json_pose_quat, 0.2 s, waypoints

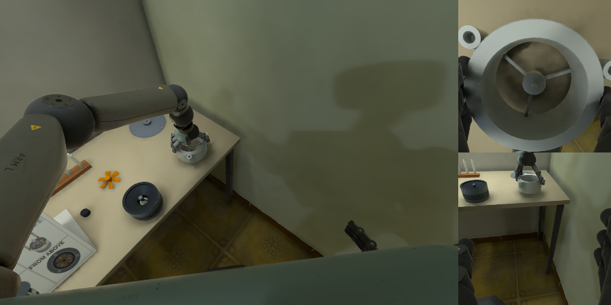R 180 -278 227, 80 55 -23, 58 -81 10, 126, tips 0 -75 145, 23 74 147, 0 74 147, -23 74 147. L 676 96 79, 26 3 -97, 11 -99 0, 126, tips 0 76 144, 23 -70 147, 0 -74 145, -23 -70 147. Base. Camera 125 -9 774, 57 -6 -82, -11 -99 0
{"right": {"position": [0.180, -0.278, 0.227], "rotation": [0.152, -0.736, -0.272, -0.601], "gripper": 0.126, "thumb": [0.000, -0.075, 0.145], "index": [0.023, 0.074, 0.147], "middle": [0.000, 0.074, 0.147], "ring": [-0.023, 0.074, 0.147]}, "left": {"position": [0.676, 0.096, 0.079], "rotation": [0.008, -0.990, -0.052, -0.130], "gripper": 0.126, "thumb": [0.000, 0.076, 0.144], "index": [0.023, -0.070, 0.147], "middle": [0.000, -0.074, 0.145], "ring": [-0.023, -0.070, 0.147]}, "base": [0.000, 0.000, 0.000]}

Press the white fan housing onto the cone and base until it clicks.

{"right": {"position": [0.180, -0.277, 0.227], "rotation": [0.151, -0.735, -0.273, -0.601]}, "left": {"position": [0.676, 0.097, 0.095], "rotation": [0.008, -0.990, -0.049, -0.130], "gripper": 0.118, "thumb": [0.000, 0.052, 0.151], "index": [0.023, -0.051, 0.150], "middle": [0.000, -0.064, 0.150], "ring": [-0.023, -0.053, 0.150]}, "base": [0.000, 0.001, 0.000]}
